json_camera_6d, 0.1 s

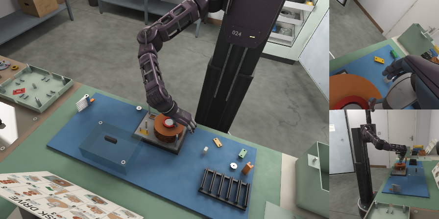R 73 70 868, 0 66 75, 99 10 -9, 50, tips 17 15 104, 17 78 106, 4 78 105, -10 78 102, -24 79 90. Base. Camera 799, 5 -67 -74
{"arm": {"position": [0.073, 0.070, 0.868], "rotation": [0.133, -0.746, 0.653, 0.991, 0.099, -0.090], "gripper": 0.050, "thumb": [0.017, 0.015, 0.104], "index": [0.017, 0.078, 0.106], "middle": [0.004, 0.078, 0.105], "ring": [-0.010, 0.078, 0.102], "little": [-0.024, 0.079, 0.090]}, "base": [0.000, 0.000, 0.000]}

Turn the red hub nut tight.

{"arm": {"position": [0.042, 0.065, 0.872], "rotation": [0.132, -0.744, 0.655, 0.991, 0.101, -0.085], "gripper": 0.064, "thumb": [0.009, 0.000, 0.104], "index": [0.018, 0.078, 0.106], "middle": [0.004, 0.079, 0.105], "ring": [-0.010, 0.078, 0.102], "little": [-0.024, 0.079, 0.090]}, "base": [0.000, 0.000, 0.000]}
